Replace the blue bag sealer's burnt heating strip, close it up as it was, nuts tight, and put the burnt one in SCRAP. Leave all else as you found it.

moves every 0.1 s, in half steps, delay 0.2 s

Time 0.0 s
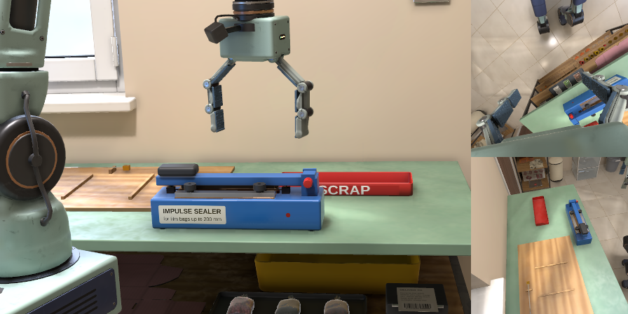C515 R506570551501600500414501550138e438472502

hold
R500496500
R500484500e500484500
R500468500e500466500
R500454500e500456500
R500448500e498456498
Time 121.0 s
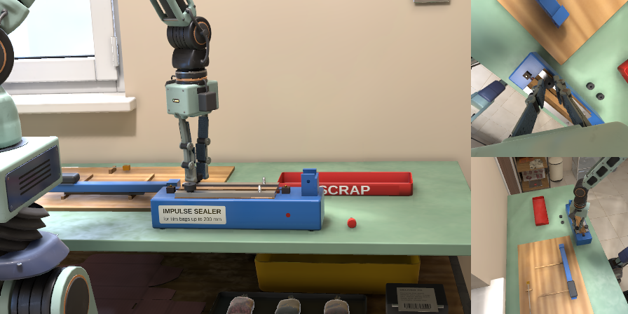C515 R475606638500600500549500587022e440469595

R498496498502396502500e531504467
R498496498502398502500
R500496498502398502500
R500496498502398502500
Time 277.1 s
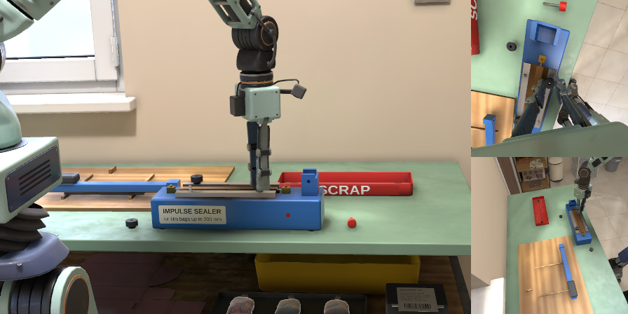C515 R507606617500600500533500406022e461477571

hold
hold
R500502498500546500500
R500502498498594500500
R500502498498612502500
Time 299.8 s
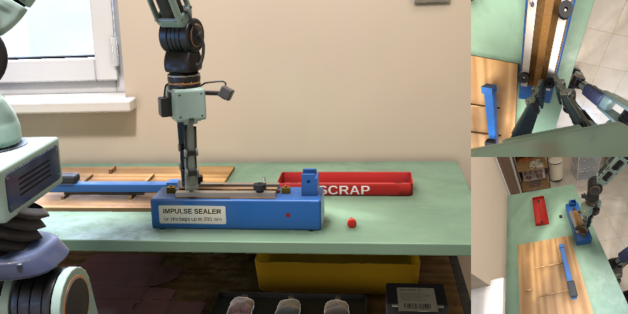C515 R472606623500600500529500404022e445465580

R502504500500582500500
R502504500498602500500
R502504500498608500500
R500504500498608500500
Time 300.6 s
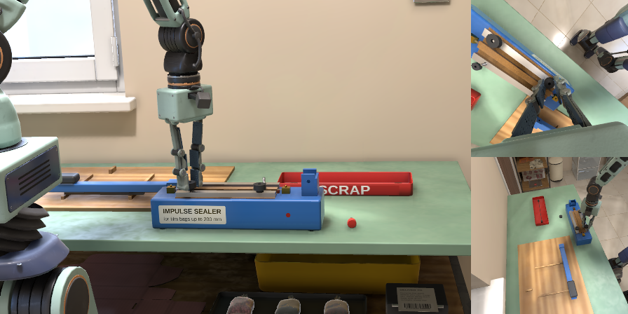C515 R472606624500600501416501445022e437463589

R500506500498608502500
R500506500498606502500
R500506500498608502500
R500506500498606502500
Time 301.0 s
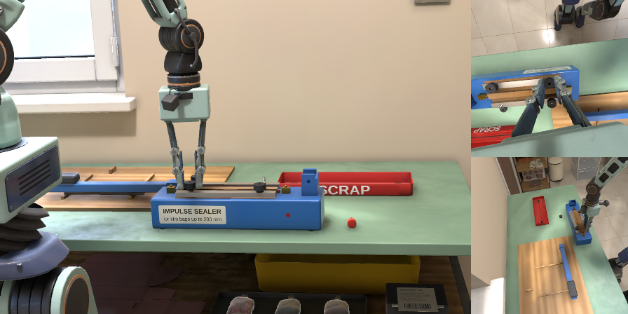C515 R472606624500600501402500520022e432464594

R500506500498604502500
R500506500498608502500
R500506500498608502500
R500506500498606500500
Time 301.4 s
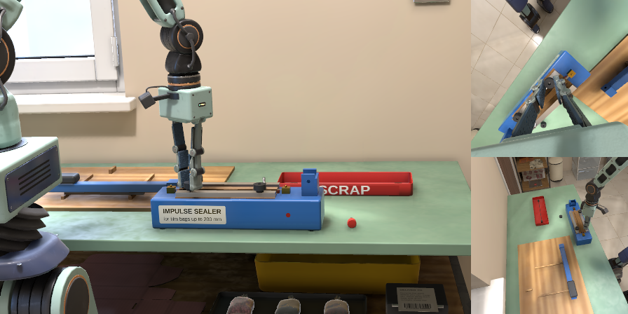C515 R472606623500600500445500583022e427465600

R500506500498608500500e470514539
R500506500498608500500
R500506500498606500500
R500506500498606502500
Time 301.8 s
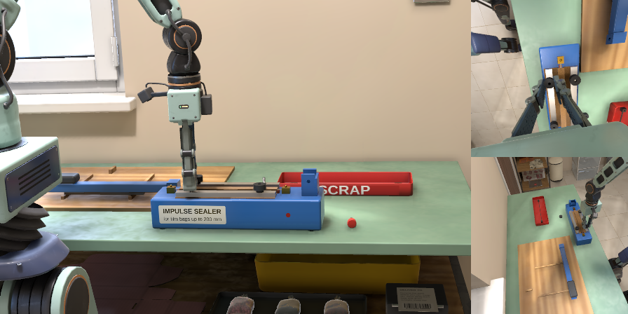C515 R472606623500600501520499598022e421467606

R500506500498606502500
R500506500498606500500
R500506502498608500500
R500506502498606500500
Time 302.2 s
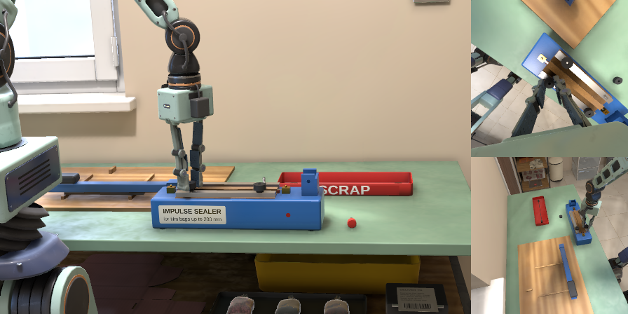C515 R472606623500600501583499555022e416470612

R500506502498602500500
R500506502498570502500
R502506502498526502510
R502506502498466500508
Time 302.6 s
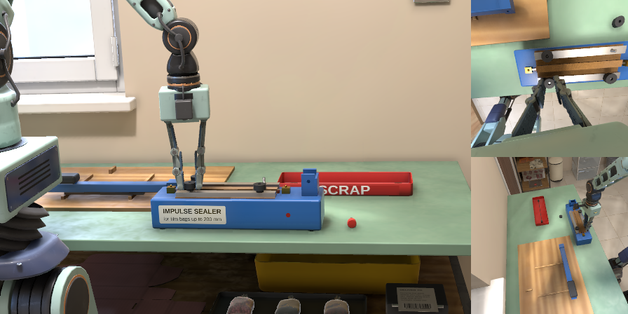C515 R472606623500600501600500492022e411473618

R500504502500416500500
R500500500502392500500
R500498498502390500500
R500500500500388500500
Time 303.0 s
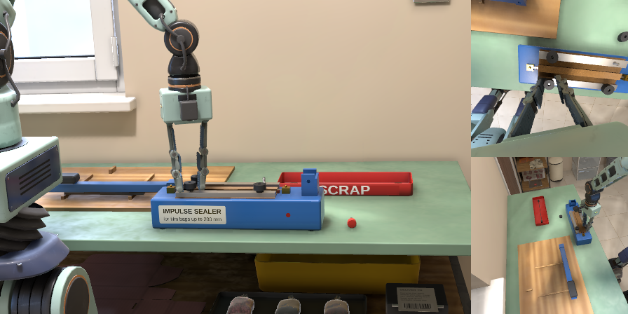C515 R472607623500600500592500539030e414471614

R498500500500388500500
R500498500500388500500
R500498498500390502500
R500500500502388502500e526490473
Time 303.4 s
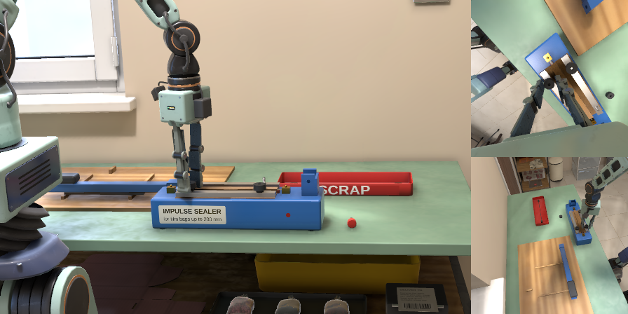C515 R472607623500600500533500595030e420467608

R500500500502388500500
R500500500500390500500
R500500500500390500500
R500500500502390500500
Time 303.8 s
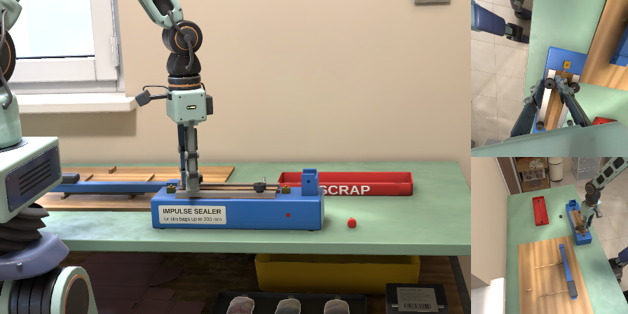C515 R472607623500600500451500587030e426465602

R500500500502388500500
R500500500502388500500
R500500500500390500500
R500500500500390500500
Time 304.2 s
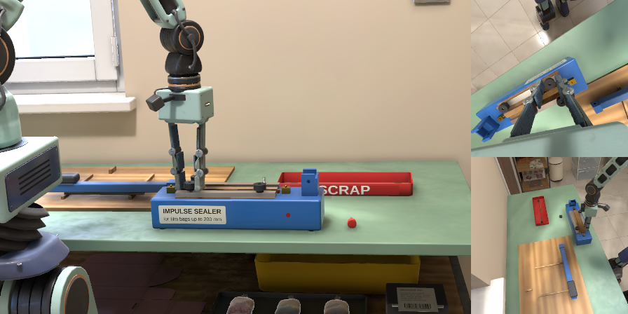C515 R472607623500600500403500522030e432464595

R500500500500388500500
R500500500502388500500
R500500500502390502500
R500500500500388500500
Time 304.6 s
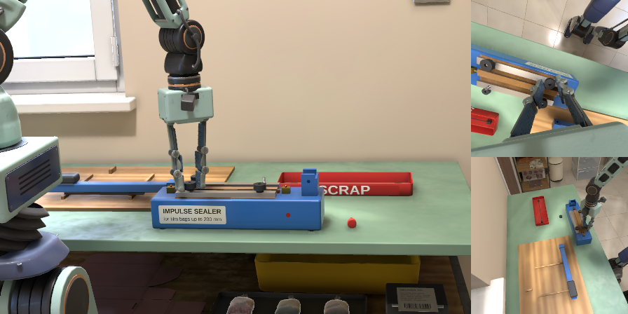C515 R472607624500600500418500443030e437464589

R500500500500388500500
R498500500502390500500
R500500500502390500500
R500500500502388500500
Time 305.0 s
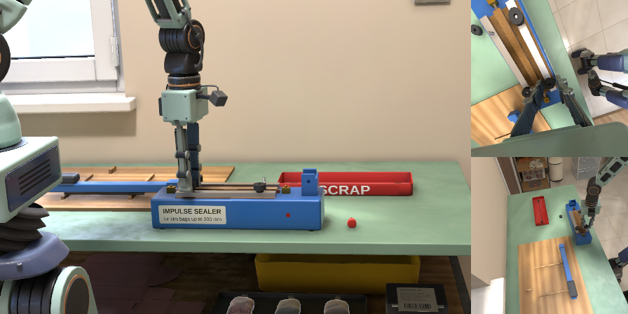C515 R472607624500600500487500401030e443465583

R500500500500394500500
R500500498500430500500
R500500500500468500500
hold
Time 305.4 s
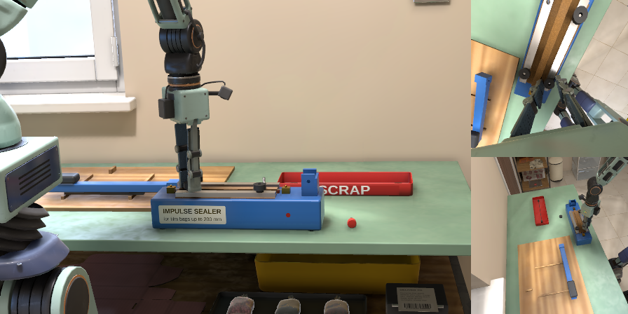C515 R472607623500600500555500417030e448466577

hold
R500498500500500500486
R500496500500496500500
hold
